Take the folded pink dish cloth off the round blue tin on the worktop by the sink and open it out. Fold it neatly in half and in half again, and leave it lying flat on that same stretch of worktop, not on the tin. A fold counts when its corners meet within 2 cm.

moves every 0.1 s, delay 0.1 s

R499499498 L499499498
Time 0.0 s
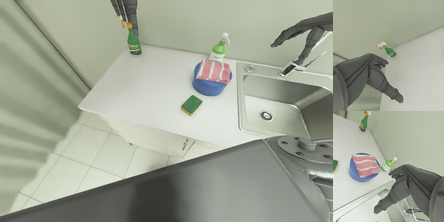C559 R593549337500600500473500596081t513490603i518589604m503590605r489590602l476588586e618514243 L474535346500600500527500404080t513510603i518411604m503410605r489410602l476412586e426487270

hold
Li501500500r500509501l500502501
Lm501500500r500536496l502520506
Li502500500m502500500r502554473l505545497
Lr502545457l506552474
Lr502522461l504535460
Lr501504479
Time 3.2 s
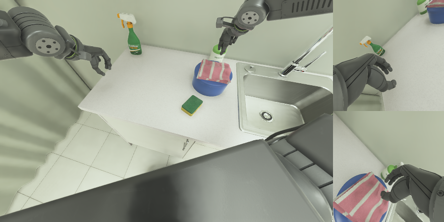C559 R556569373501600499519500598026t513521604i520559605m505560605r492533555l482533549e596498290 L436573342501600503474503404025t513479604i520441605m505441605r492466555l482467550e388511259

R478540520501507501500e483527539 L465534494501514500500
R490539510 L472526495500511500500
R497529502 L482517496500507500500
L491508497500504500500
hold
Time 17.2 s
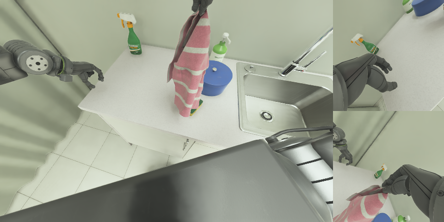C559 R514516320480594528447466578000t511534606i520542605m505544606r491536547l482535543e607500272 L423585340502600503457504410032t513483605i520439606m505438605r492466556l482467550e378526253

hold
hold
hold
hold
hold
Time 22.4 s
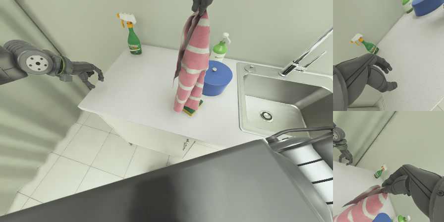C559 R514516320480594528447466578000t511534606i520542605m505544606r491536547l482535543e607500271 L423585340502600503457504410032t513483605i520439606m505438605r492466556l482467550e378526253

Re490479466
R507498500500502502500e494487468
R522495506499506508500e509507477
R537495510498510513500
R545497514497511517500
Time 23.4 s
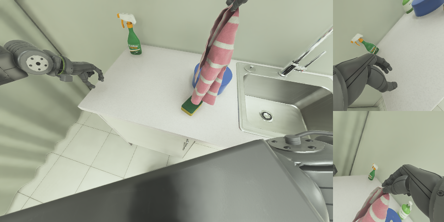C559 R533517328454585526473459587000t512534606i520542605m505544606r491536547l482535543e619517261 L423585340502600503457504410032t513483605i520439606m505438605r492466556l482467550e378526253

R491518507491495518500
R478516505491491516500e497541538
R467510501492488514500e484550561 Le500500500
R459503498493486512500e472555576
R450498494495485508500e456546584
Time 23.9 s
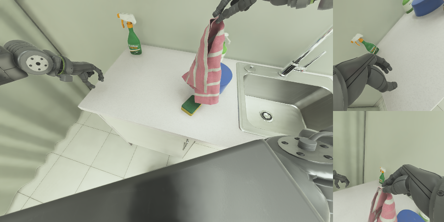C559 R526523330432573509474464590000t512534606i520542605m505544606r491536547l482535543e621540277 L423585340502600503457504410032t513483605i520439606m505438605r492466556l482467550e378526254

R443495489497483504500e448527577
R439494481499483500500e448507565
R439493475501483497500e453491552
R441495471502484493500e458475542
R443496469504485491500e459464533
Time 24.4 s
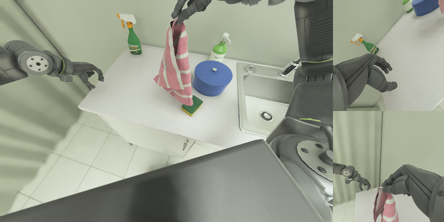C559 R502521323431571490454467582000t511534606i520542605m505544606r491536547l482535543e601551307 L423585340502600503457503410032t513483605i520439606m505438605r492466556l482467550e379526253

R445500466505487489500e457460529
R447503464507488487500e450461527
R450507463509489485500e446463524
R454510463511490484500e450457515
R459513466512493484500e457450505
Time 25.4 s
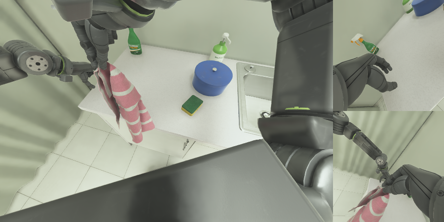C559 R466531297472596500422477559000t511534606i520542605m505544606r491536547l482535543e564513320 L423585340502600503457504410032t513483605i520439606m505438605r492466556l482467550e379526253

R489529491510501489500e478469483
R493537494503500492500e487478486
R496549497498500494500e488490494
R497559498496500494500e483503504
R497567498495500494500e475516513
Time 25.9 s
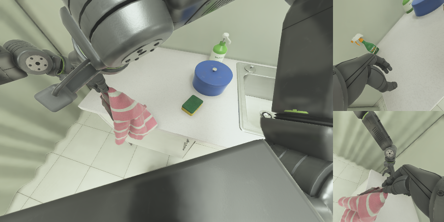C559 R462547295487599510420484557000t511534606i520542605m505544606r491536547l482535543e554500314 L423585340502600503457504410032t513483605i520439606m505438605r492466556l482467550e379526253

R496569499495500494500e472525517
R497568506495500494500e478532520
R501564517496500494500e488536519
R506553534497500496500e508542521
R511541549
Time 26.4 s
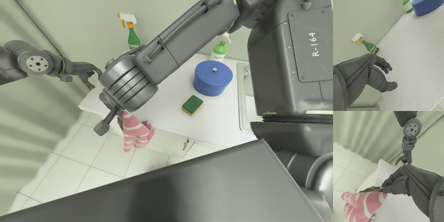C559 R461576298496600503419495558000t511534606i520542605m505544606r491536547l482535543e545510320 L423585340502600503457504410032t513483605i520439606m505438605r492466556l482467550e379526253

R515531560
R517525564
R518519565501502500500
R520512566501505500500e529512500
R523504566501509500500e526507498
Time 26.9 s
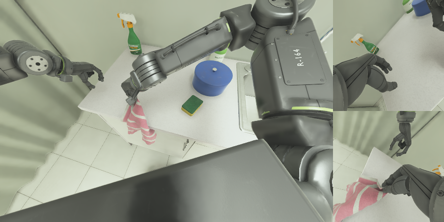C559 R466589324497600501419497559000t511534606i520542605m505544606r491536547l482535543e556524325 L423585340502600503457504410032t513483605i520439606m505438605r492466556l482467550e379526253

R526498566501512500500e523501496
R528493565500515500500
R529491564500515500500 L503500498
R529490564501516500500 L514504494500502500500
R529490563501515500500 L527510490500504500500
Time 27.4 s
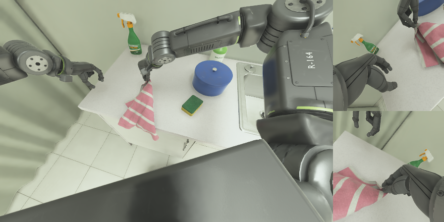C559 R477588352498600501431497573000t511534606i520542605m505544606r491536547l482535543e566525324 L423585340502600503457504410032t513483605i520439606m505438605r492466556l482467550e379526253

R528490561501515500500e502501500 L543517484500507500500
R526490558501514500500e498501501 L552521481500509500500
R522492548501512500500e495501502 L557523479500509500500
R517494537501510500500e495503502 L555522479500509500500
R510496521e495502502 L547519482500508500500
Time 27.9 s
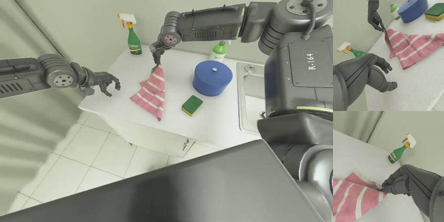C559 R488584377498600502448497585000t512534606i520542605m505544606r491536547l482535543e568527324 L442594333501600503447503415032t513483605i520439606m505438605r492466556l482467550e381526258

L536514485500506499500
L522508491
hold
L503501498
hold
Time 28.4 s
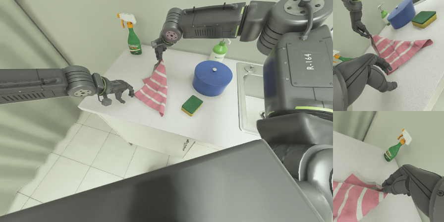C559 R489584381498600503451497587000t512534606i520542605m505544606r491536547l482535543e567527324 L454598329502600503442504419032t513483605i520439606m505438605r492466556l482467550e385527265

hold
L499499510502507502500
L499497522505514503500
L498496532507520504500
L498496535508522503500
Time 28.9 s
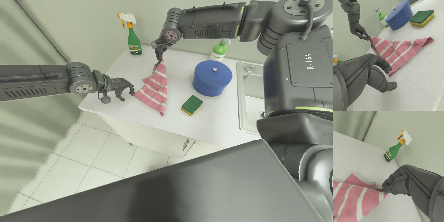C559 R489584381498600503451497587000t512534606i520542605m505544606r491536547l482535543e567527324 L454598334501600505434504425032t513483605i520439606m505438605r492466556l482467550e386527267

L498496535507522503500
R500499499 L498496535508522504500
L499496534508522504500
L500498534508522504500
L503499534507522503500
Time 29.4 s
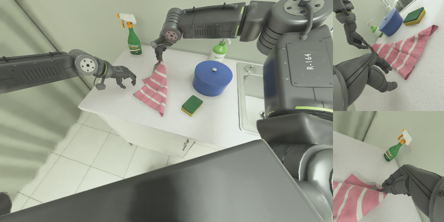C559 R489584381498600503451497587000t512534606i520542605m505544606r491536547l482535543e567527324 L453597349499599516413507450032t513483605i520439606m505438605r492466556l482467550e390534274

L506501535507522503500
L510503536507522502500
L514506537507522502500
L518508537507522501500
L521510536506522501500
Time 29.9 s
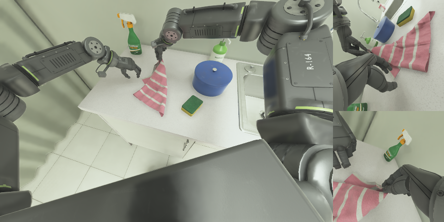C559 R489584381498600503451497587000t512534606i520542605m505544606r491536547l482535543e567527324 L456598366502597525402507482032t513483605i520439606m505438605r492466556l482467550e400546284

L521511533506521501500
L521514528506519501500
L521519517504513501500
L520523507503507501500
L513518501
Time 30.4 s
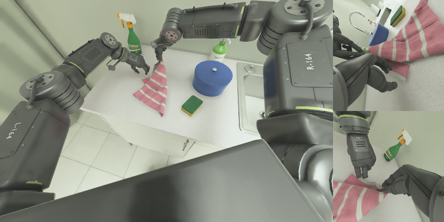C559 R489584381498600503451497587000t512534606i520542605m505544606r491536547l482535543e567527323 L465604378510595529401507509032t513483605i520439606m505438605r492466556l482467550e426555297

L506509499
hold
hold
hold
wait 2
L499498496
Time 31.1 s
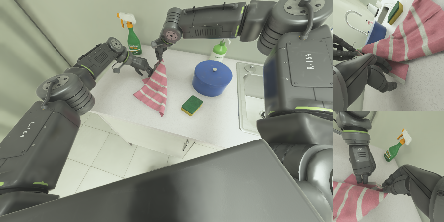C559 R489584381498600503451497587000t512534606i520542605m505544606r491536547l482535543e567527324 L468608379509595530401506510032t513483605i520439606m505438605r492466556l482467550e433557298

L499498495
hold
hold
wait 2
L500500496
L500501495500500499500
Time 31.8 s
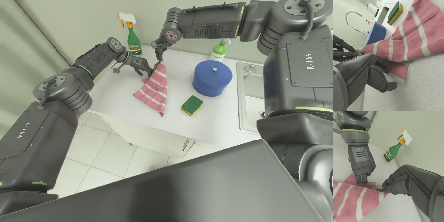C559 R489584381498600503451497587000t512534606i520542605m505544606r491536547l482535543e567527324 L467608379509595530401506510032t513483605i520439606m505438605r492466556l482467550e431557298

L500503494
L500503494
L501503494
L501503494
L501504494
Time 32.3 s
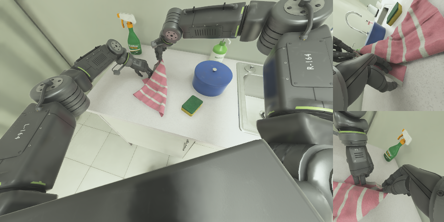C559 R489584381498600503451497587000t512534606i520542605m505544606r491536547l482535543e567527324 L468609377510595530401507510032t513483605i520439606m505438605r492466556l482467550e428558297

L501504494
L501504495
L501504496
L500504497
L500504498
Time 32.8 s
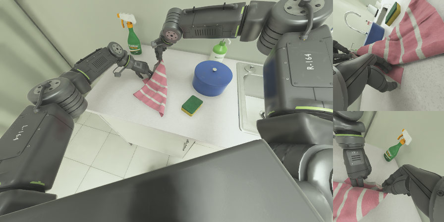C559 R489584381498600503451497587000t512534606i520542605m505544606r491536547l482535543e567527324 L468611376510595530401507510032t513483605i520439606m505438605r492466556l482467550e427559296

L500503498
L500503498
L500503497
L500503497
L500499498
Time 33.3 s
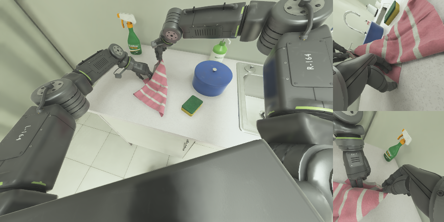C559 R489584381498600503451497587000t512534606i520542605m505544606r491536547l482535543e567527324 L468613376510595530401507510032t512483605i520439606m505438605r492466556l482467550e427560296

hold
hold
hold
L499499497t501500500
hold
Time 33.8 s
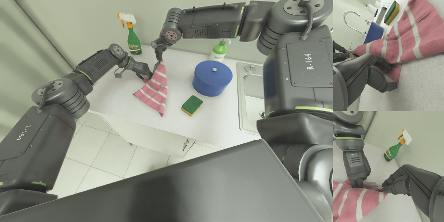C559 R489584381498600503451497587000t512534606i520542605m505544606r491536547l482535543e567527324 L468613376510595530401507510032t512483604i520439606m505438605r492466556l482467550e428560296

hold
hold
L500500498t500497500i500503500m500503500
Lt500495500i500506500m500505500
Lm500505500
Lt500495500i500506500m500505500
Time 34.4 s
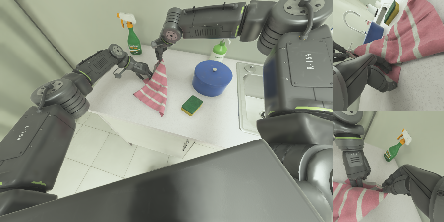C559 R489584381498600503451497587000t512534606i520542605m505544606r491536547l482535543e567527324 L468613376510595530401507510028t512481604i520441606m505441605r492466556l482467550e427560296

Lt501496500i500506500m500505500
Lt500496500i500506500m500505500
Lt500496500i500507500m500505500
Lt500496500i500507499m500505500
Lt500496500i500508499m500505500
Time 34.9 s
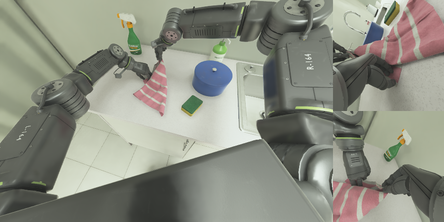C559 R489584381498600503451497587000t512534606i520542605m505544606r491536547l482535543e567527324 L468613376510595530401507510014t512475604i520448606m505448605r492466556l482467550e427560296

Lt500496500i500507499m500505500
Lt500495500i500506500m500505500
Lt500495500i500505500m500505500
Lt500495500i500506499m500506500
Lt500495500m500506500
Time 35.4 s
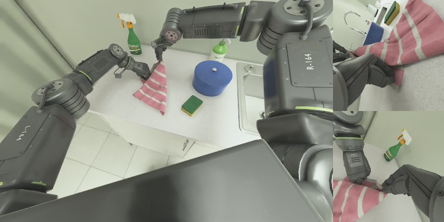C559 R489584381498600503451497587000t512534606i520542605m505544606r491536547l482535543e567527324 L468613376510595530401507510000t513469605i520457606m505456606r492466556l482467550e427560296

Lt500495500m500505500
L500500497t500494499
Lt500492499m500503499
Lt501493498i499503499m500504498
Lt501488496i498504498m499506496r500500498l501500498
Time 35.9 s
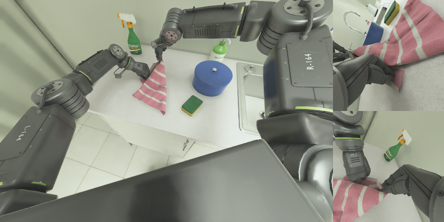C559 R489584381498600503451497587000t512534606i520542605m505544606r491536547l482535543e567527324 L468613376510595530401507510000t512467606i520461604m506460607r492466556l482467550e427560296

L501500498t502484493i497506497m498508495
Lt502484494r500500497
Lt502487495i498505498l501500498
Lt503487495i498506497r500500498
Li498506498r500500498l500500498
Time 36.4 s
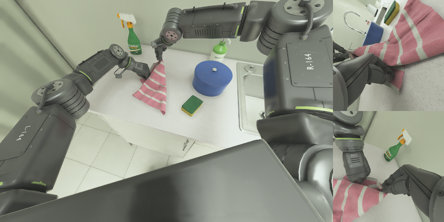C559 R489584381498600503451497587000t512534606i520542605m505544606r491536547l482535543e567527324 L469613376510595530401507510000t511463604i520462604m502462605r492466553l483467548e427560296

Lr500500498l500500498
Lr500500498l500500498
Lr500500498l500500498
Lr500500498
Lr500499498l500499498
hold
L500499498
L500493498r499499499l500499499
L500486498
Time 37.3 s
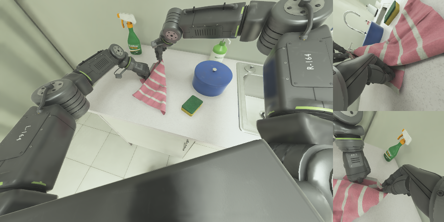C559 R489584381498600503451497587000t512534606i520542605m505544606r491536547l482535543e567527324 L469613376510595530401507510000t512462604i520462604m502462605r492466548l482466543e427560296

L499480498
L499478497r500499499
L500484497
Lt501501500i500498500m503496500r500499500l500500501
L500497498i500497501r500501504l500501503
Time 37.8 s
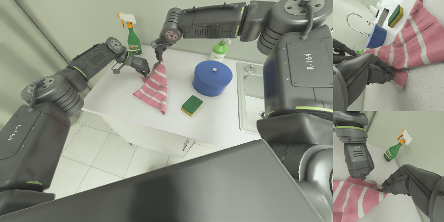C559 R489584381498600503451497587000t512534606i520542605m505544606r491536547l482535543e567527324 L469606376510595530401507510000t512462604i520461604m502462605r492464547l482465543e425557296

Lt501500500r500501505l501502505
Lt501496499i499501500m501501499r500501505
Lt500496499r500500502
Lt500498499
Lt499499499i499502499m500501500r500500501
hold
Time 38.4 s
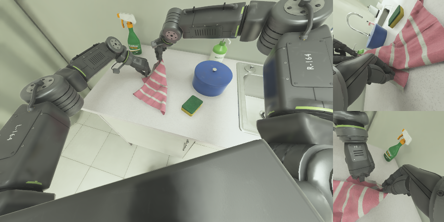C559 R489584381498600503451497587000t512534606i520542605m505544606r491536547l482535543e567527324 L469606376510595530401507510000t513462604i521458606m505458605r492465552l482467548e425557296

Lt500498499l500500501
hold
Lm499500499
Lt500497499i501499500l500500499
Lr500500499
Lt500496498i501500500
Lt500497498i500499500r500500499
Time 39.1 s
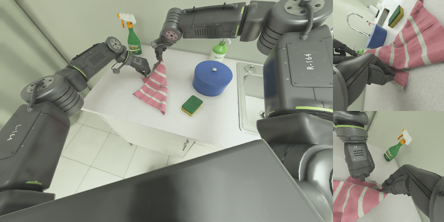C559 R489584381498600503451497587000t512534606i520542605m505544606r491536547l482535543e567527324 L469606376510595530401507510000t512463604i520460605m504458605r492466553l482467548e425557296

L500499499499500499500t500503500i501494501m500495501
L501500500t500514501i502485502m500485502r500500502l500500501
L501501501t500521500i502478501m500481501
L502501501t500519500i501480500m500483500
L502501501500499499500i500487498r500500501l500500501
L501500501t500505500i499494498r500500501l500500501
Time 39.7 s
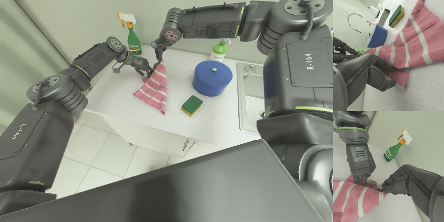C559 R489584381498600503451497587000t512534606i520542605m505544606r491536547l482535543e567527324 L469606377511595529401508510026t512480604i522443607m504441606r492466554l482467548e428557297

L501500501m501499500
L501501501t500500501i499500500l501500501
L501505500
L501508498t501498500i499501500
L500511498r500501500
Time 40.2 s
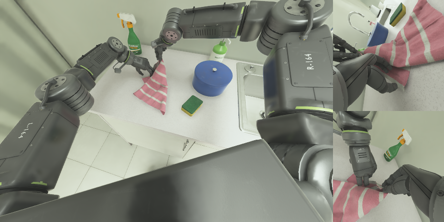C559 R489584381498600503451497587000t512534606i520542605m505544606r491536547l482535543e567527324 L470607378511595529401509509036t512485605i521437606m505437606r492466555l482467550e432558298

L500511497
L500508497
hold
hold
hold
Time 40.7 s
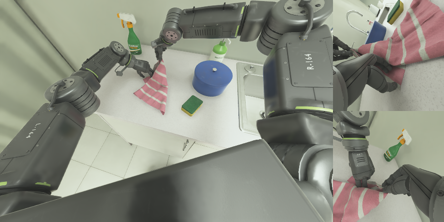C559 R489584381498600503451497587000t512534606i520542605m505544606r491536547l482535543e567527323 L470612379511595529401509509033t513483604i520438605m505437606r492467555l482467550e435560298

hold
L500500496501500500500
L500502496
L499503496
L499503496
L499503496
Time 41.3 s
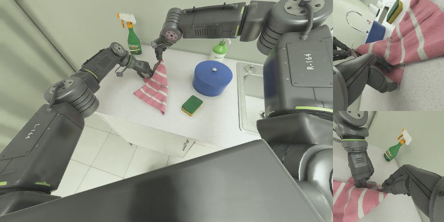C559 R489584381498600503451497587000t512534606i520542605m505544606r491536547l482535543e567527324 L470613379511595530401509509033t513483604i520438605m505437606r492467555l482467550e434560298

L500503497
L500504497
L500505497t500501501
L500500498
L500499498t501501501
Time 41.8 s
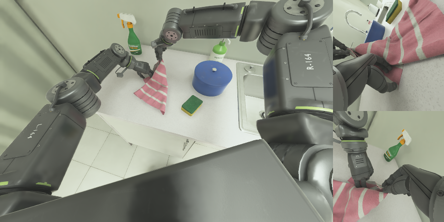C559 R489584381498600503451497587000t512534606i520542605m505544606r491536547l482535543e567527324 L470613379511595530401508509033t512483604i520438605m505437606r492467555l482467550e435561299

Lt501502501
hold
hold
hold
hold
L499502496501500501500
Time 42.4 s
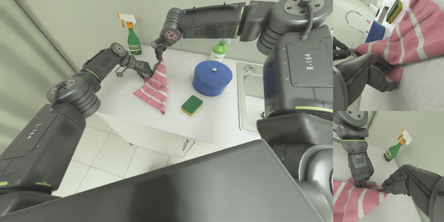C559 R489584381498600503451497587000t512534606i520542605m505544606r491536547l482535543e567527324 L470613379511595530401508510034t512484605i520438605m505437606r492467555l482467550e435560298

L499503496501501503500
Lt501502500
L500502497
Lt502503500
hold
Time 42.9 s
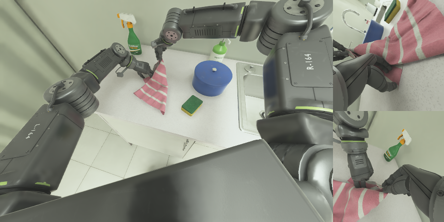C559 R489584381498600503451497587000t512534606i520542605m505544606r491536547l482535543e567527324 L470613379509595531401506510033t511483605i520438605m505437606r492467555l482467550e434560298

hold
L500502497500499503500t502503500i500499500
L500503497500499505500t503503500
L500503497500499505500
hold
L499504498500500502500t499499500i501499501
